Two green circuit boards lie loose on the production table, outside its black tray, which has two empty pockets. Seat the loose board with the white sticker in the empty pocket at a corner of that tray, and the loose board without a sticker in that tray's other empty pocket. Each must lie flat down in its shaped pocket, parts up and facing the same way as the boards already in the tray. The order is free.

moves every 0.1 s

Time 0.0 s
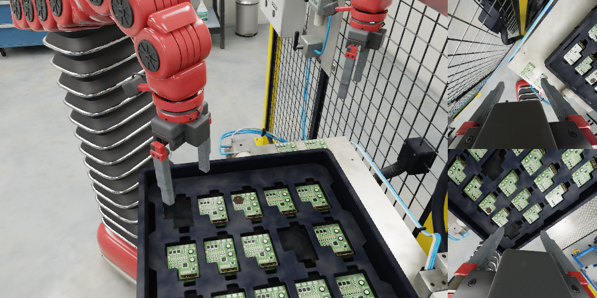C541 R482611353500600500442500419080e445546386 L569611430500600501442500419080e538541469

R500498502 L498499503500500500489
R500498498500500499500 L498502502499502499500e502514504
R501498493499500498500 L492508502497505499500
R502497488499501496500 L487513502495508499500
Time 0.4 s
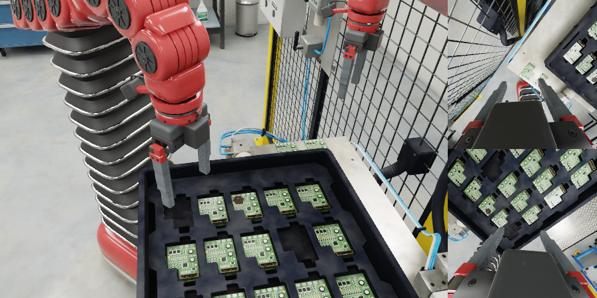C541 R482611351502600500442501419080e445545386 L567613430501600499439500421069e538546471

R503497486498501496500 L484516502494510500500
R503496484498501495500 L481519501494512499500e497525520
R502497482498501495500 L478524500492515498500e492524526
R502497486498501495500 L477525502492515498500e487527525
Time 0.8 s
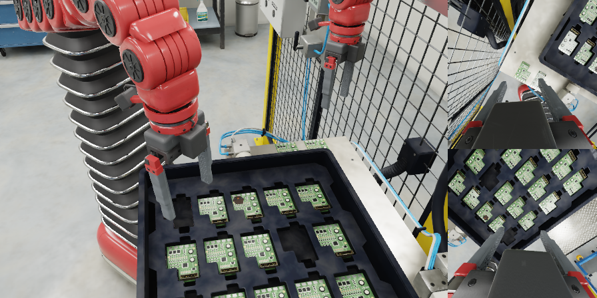C541 R483610344508600499441503420080e445545383 L560620430503600490427495432069e536559478

L478521501491515498500
L479520500492514497500e479531513
R500498501 L482514497492513496500e469536499
R500499501500500500500 L485513499494510497500e460540486
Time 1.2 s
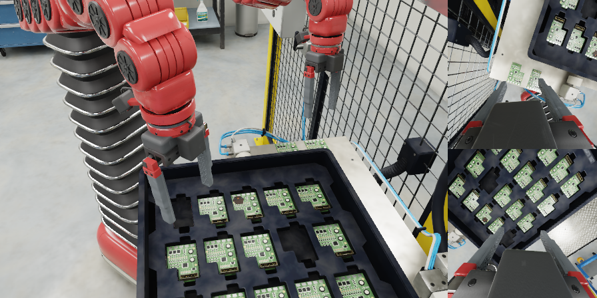C541 R484610343509600497441504420080e444546382 L554627428504598479416493447069e527571483

L487514502495508498500e461536482
L487517504497508498500e465529485
L485517503496509497500e465524488
L482520502494512495500e459526488
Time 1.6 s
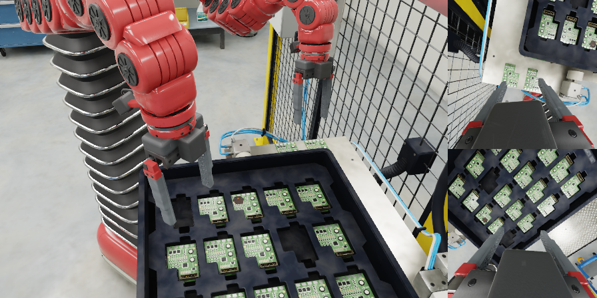C541 R484610343509600498441504420080e444546382 L549633428504596472410492457069e512582478

L477525503492515493500e453531488
R499498502 L474531504492517492500
L475533504493516492500
L481534504494513492500
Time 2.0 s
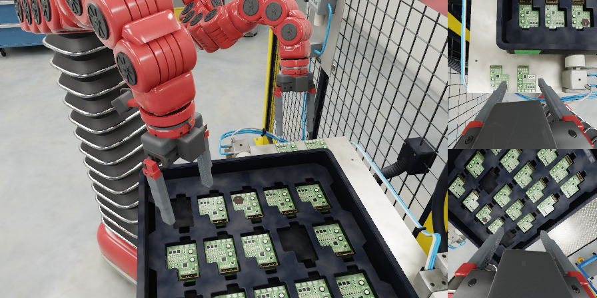C541 R484610343510600498441504420080e444546382 L540644429506592461403496477069e495593476

Re501499499 L487530503496510494500e483540506
L493521502498505496500e494534504
L498510501e501521503
L499503500e502504502
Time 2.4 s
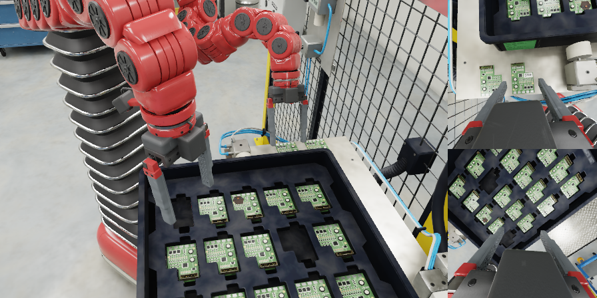C541 R484610343510600498441504420080e444544382 L538651429507590458401500483069e490603478

hold
L499500502
hold
hold
hold
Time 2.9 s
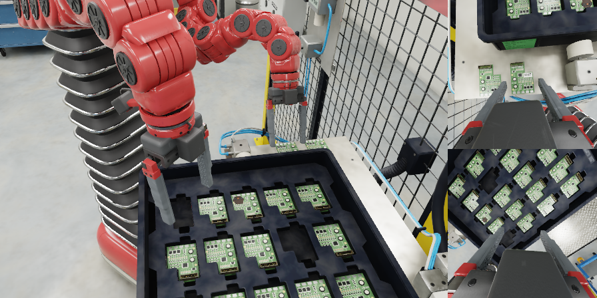C541 R484610343509600498441504420080e444544382 L538652429508591458401500483069e490604478

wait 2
R500498503 L499498503
R500497504
R500497504 L499498503
hold
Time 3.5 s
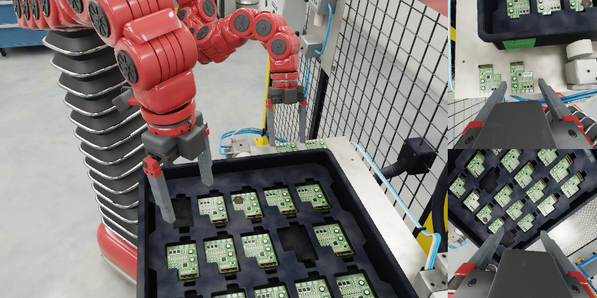C541 R484609343509600498441504420080e444544382 L538652430508591458402500483069e489604478

hold
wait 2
L500501502
L500503502500501500500
L499505502
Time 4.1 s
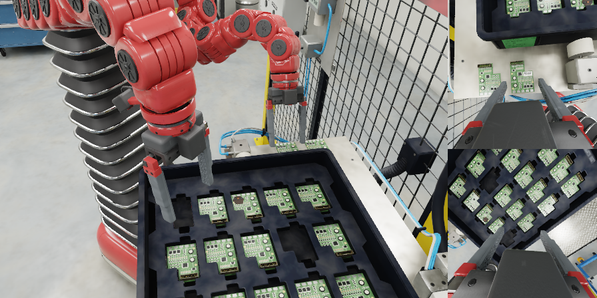C541 R484609343509600498441504420080e444544382 L538653430507591459401500483069e489604478

L499505502
L499504502
L500502502
L500501501
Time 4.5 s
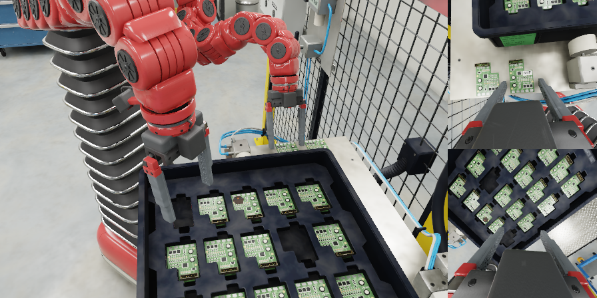C541 R484609343509600498441504420080e444544382 L537655430507591459401500484069e489605479

L500502501
L500502501
L500502502
L500499502
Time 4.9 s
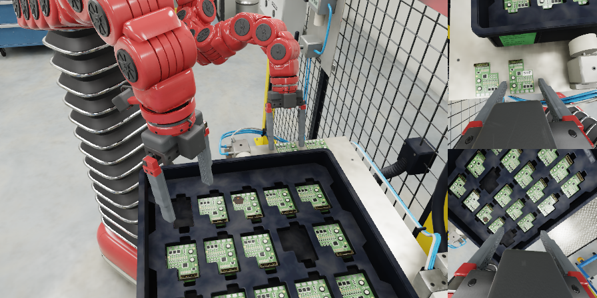C541 R484609344509600498441504420080e444544382 L537655430507591458401500484069e489606479

hold
hold
hold
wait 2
L500499501500500500460
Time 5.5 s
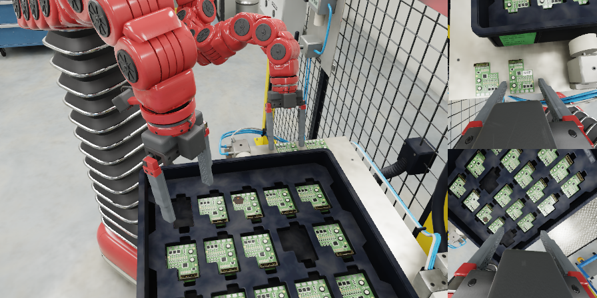C541 R484609343509600498441504420080e444544382 L537655430507591458401500484069e489606479

L500499501500500500460
L500499501500500500460
L500499502500500500460
L500499502499500500490
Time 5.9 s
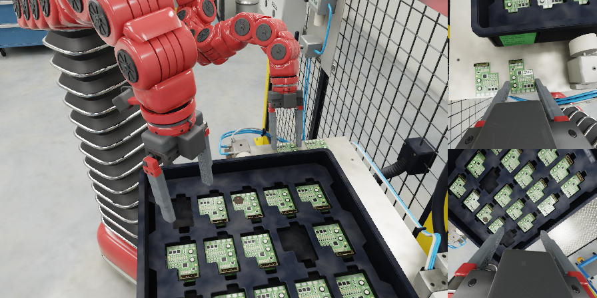C541 R484609343509600498441504420080e444544382 L537655430507591458401500484054e489606479

L500499501499500500490
L500499501500500500490
hold
hold
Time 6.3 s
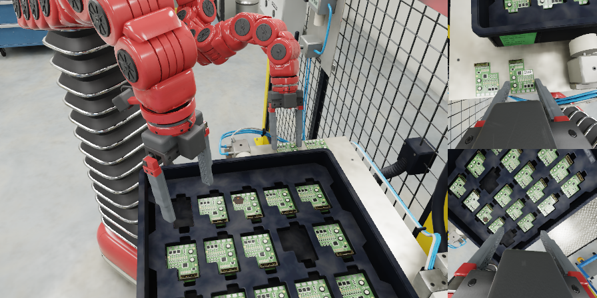C541 R484609343509600498441504420080e444544382 L537655430507591458401500483054e489606479

hold
hold
L499484502
L498470501
L495457497
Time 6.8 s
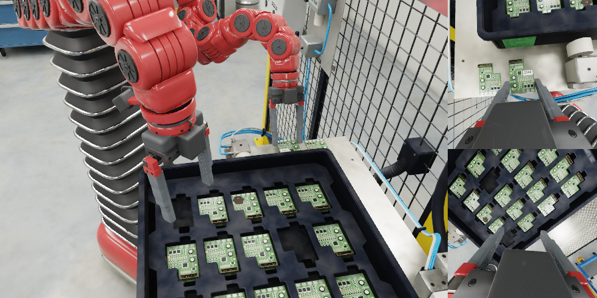C541 R484609343509600498441504420080e444544382 L537650430507590458401500483054e489603478

Re503499499 L493455493501501500500e500466486
L488456489502501500500e495461484
L482462484503501501500e492462485
Re503499499 L475478475503500501500e492481487
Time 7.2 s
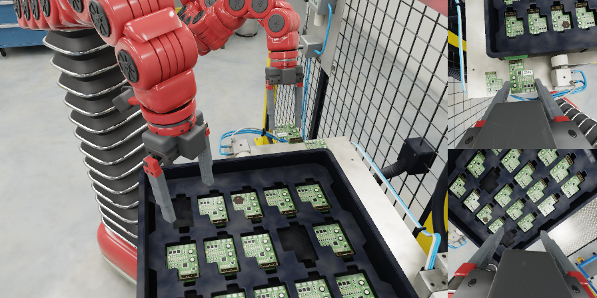C541 R484609343509600498441504420080e444544382 L533635426507592460401500484054e487591472

L471494465503500501500e496497486
L468505458503500501500e498505486
L466505454502500501500e501503484
L464501454502501501500e503497484
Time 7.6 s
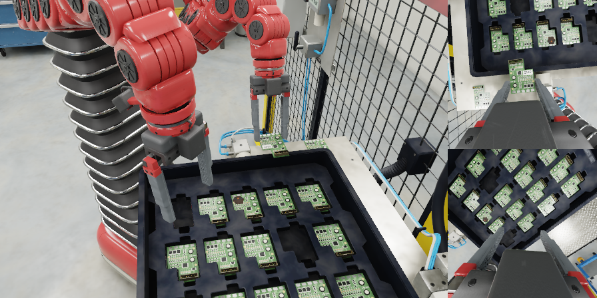C541 R484609343509600498441504420080e444545382 L522635411506594466401501484054e486589467

L460501457502501501500
L457500459502501501500
L456500461501500501500
L455500465502500501500
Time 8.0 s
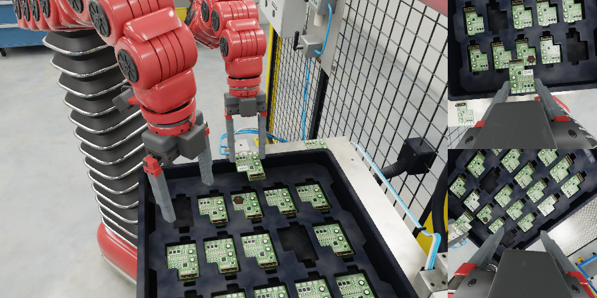C541 R484609343509600498441504420080e444545382 L508635395506595470401501485054e487585460

L453502468502500502500
L451501470502501502500
L451501472501500502500
L451501474501500501500
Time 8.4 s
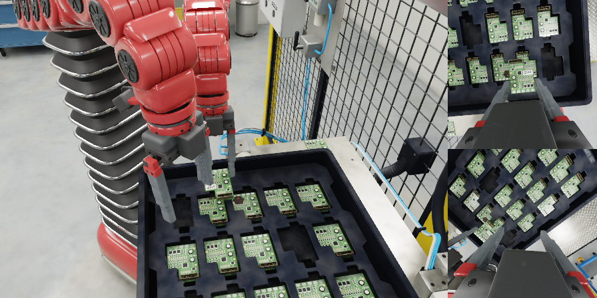C541 R484609343509600498441504420080e444545382 L491637383505596474401501485054e485577450

L452504477501500501500
L456507481501501501500
L464509485501500501500
L477508492500500501500
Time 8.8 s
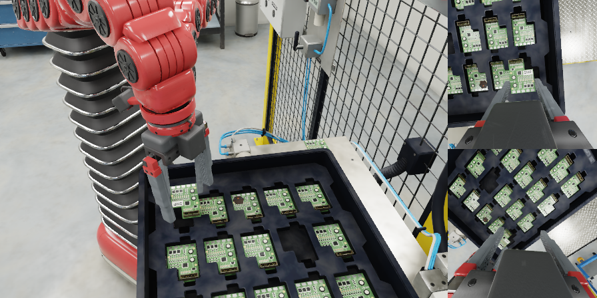C541 R484609343510600498441504420080e444545382 L475640375504597477401501486054e476568441

L489506498
L497503501
L500501502
hold
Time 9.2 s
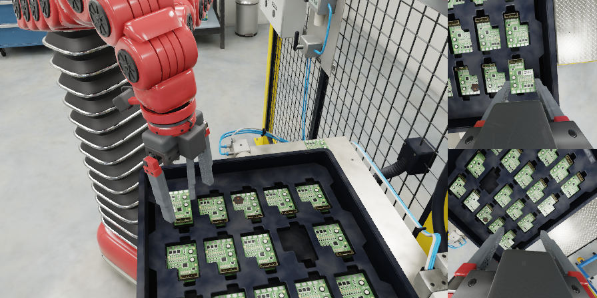C541 R484609344509600498441504420080e444545382 L473642374503597476401500486054e474567439

L499499502
hold
hold
hold
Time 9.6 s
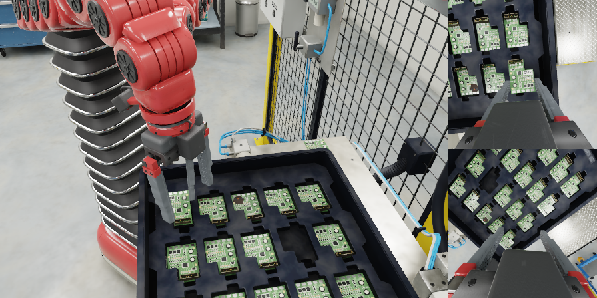C541 R484609343509600498441504420080e444545382 L472642373503597476401500486054e474567439

L500499503
hold
L500501503
L500504503
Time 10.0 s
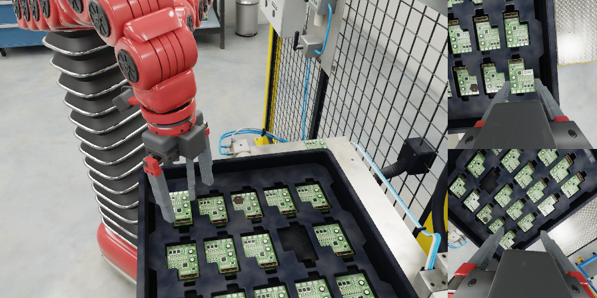C541 R484609343509600498441504420080e444545382 L472643373503597476401500486054e474568439

L500507503500501500500
L500509503
L500508502
L500506502
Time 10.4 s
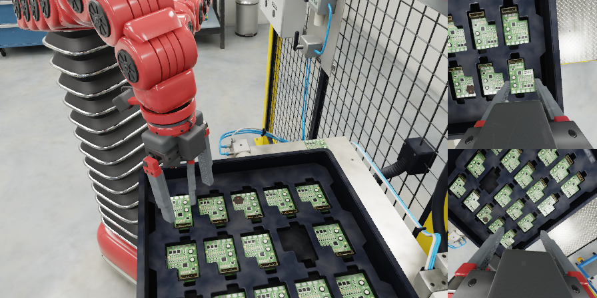C541 R484609343509600498441504420080e444545382 L472647374503597477401500486054e474569439

L500503502
hold
hold
L499500503500500500510
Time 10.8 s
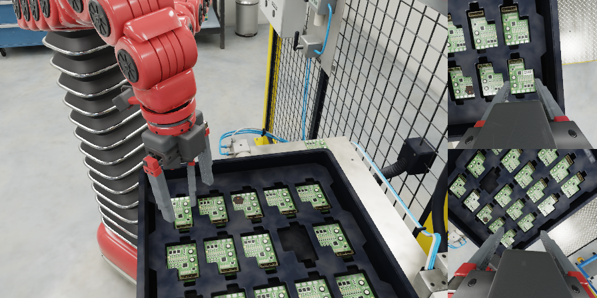C541 R484609344509600498441504420080e444545382 L473647374503597476401500486054e474570439

hold
hold
hold
L503498503500500500505
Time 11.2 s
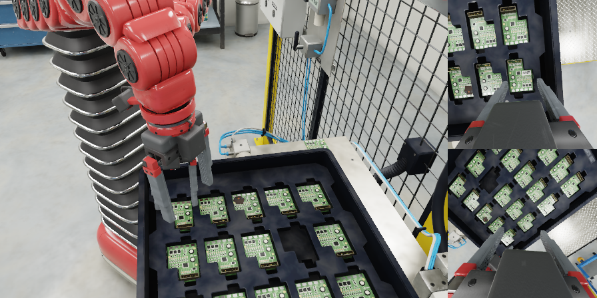C541 R484609343509600498441504420080e444545382 L472647374503597476401500486068e473570439

L515491504498500500500
L530484506496500500500
L546481510494500499500
L555484514493500499500
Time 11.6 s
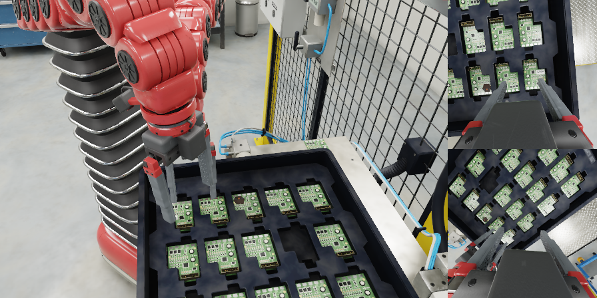C541 R484609343509600498441504420080e444545382 L484642375505596471401501486069e482569444

L560489517492499499500
L560491520491500499500e550505536
L559492522490500499500e548503540
L554490521490501499500e542506539
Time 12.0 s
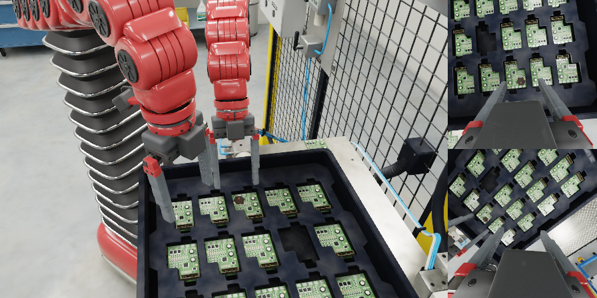C541 R484609343509600498441504420080e444544382 L506639382507592460401501486069e499570457

L533488511492503499500e519518526
L518490505494502500500e499533512
L513497508498499501500e485539504
R498499501 L516505513500497501500e487532504
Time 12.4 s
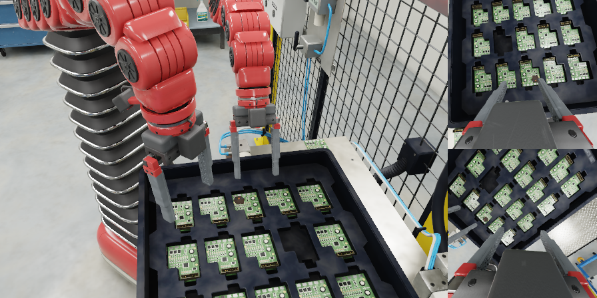C541 R484609343509600498441504420080e444545382 L515637385506589454401500487069e502579465

L513506513500498500500e492521502
L511501510499499499500
L508500509
R500498502 L509497507498500499500e499506503
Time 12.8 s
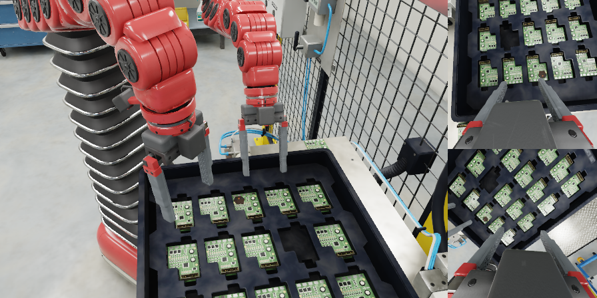C541 R484609344509600498441504420080e444545382 L519638388507588454401500485069e500585467

L509497506e498507502
L509498506498500500500e499508501
L508499507e499506502
R500499502 L515496511497499499500e497508504
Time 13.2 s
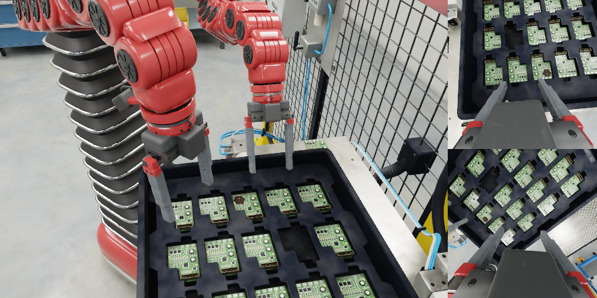C541 R484609343509600498441504420080e444545382 L523637390507587452401500486069e498587468

L528493520494499499500e495514508
L538493530492499499500e494522510
Re501500499 L543495537490499498500e499527512
Re501500499 L542496540490500497500e506529515
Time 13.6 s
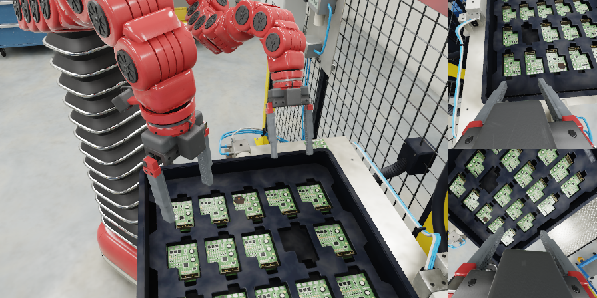C541 R484609344510600498441504420080e444545382 L536635400508581442401499485069e496594472

L540498543489500497500
Re503499498 L538502546489500498500e515526527
L535508549489499498500
L531516551489499498500e513530537
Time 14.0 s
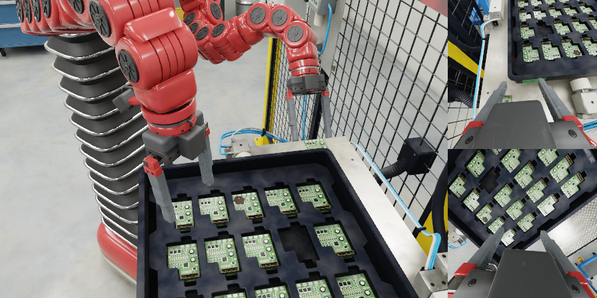C541 R484609343509600498441504420080e444545382 L550637417511571431401500485069e499603480

R499498502 L524520549489500498500e510533540
Re502497499 L519525547490500498500e508532541
L512528539492500499500e503528533
L508527528494500499500e501523523
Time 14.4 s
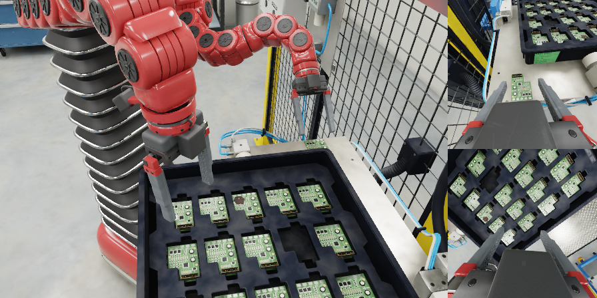C541 R484609344509600498441504420080e444544382 L556647433512562422401500484069e501615494

L504520516496500499500
L502511507
L499504503500500500500
L499501501
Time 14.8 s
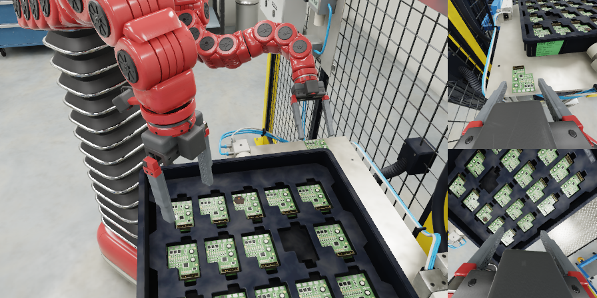C541 R484609343509600498441504420080e444544382 L557651436513560421401500484069e501619497

L499500501
hold
hold
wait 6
L499500501
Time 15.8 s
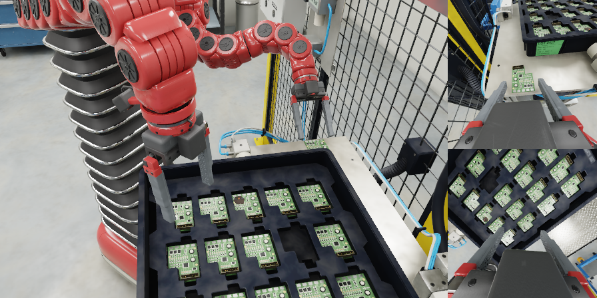C541 R484609343509600498441504420080e444544382 L557651436513560421401500484069e501619497

L499501502
L498503502
L499503503
L499504502
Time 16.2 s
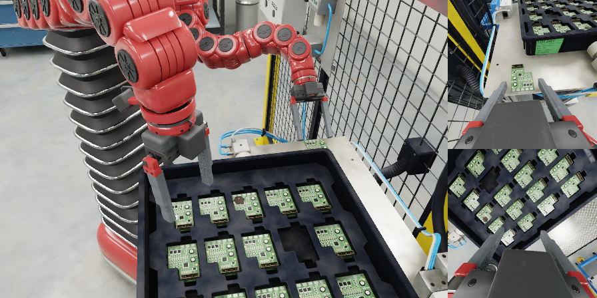C541 R484609343509600498441504420080e444544382 L557652436512560421401500484069e500620497

L500503502
L499503501
L499503501
L499503501
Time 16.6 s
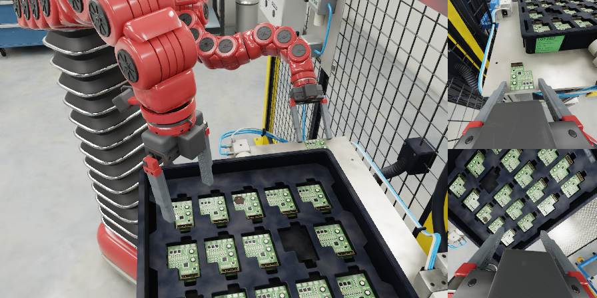C541 R484609343509600498441504420080e444544382 L557654436512560421401500484069e500621498

L500502502
L500502502
L500499501
hold
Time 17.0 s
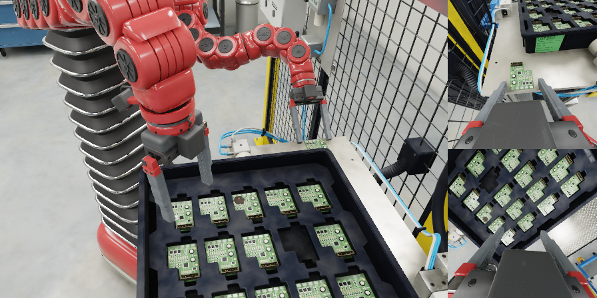C541 R484609344510600498441504420080e444544382 L557654436512560421401500484069e500621498

hold
hold
hold
hold
L500499502500500500460
